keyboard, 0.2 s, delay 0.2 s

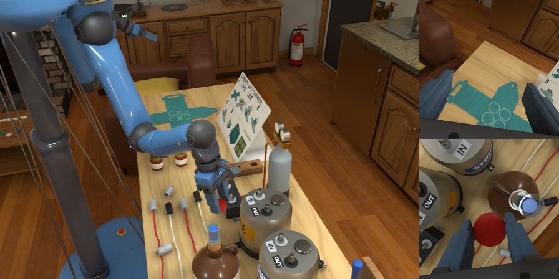R -5 730 764, 18 98 -10, -51 0 -86, 42. L -330 602 1854, 65 57 50, 60 0 -80, 94. Base. Camera 1051, -3 56 83, 100 5 0

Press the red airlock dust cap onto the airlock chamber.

R> a1 s1 x4
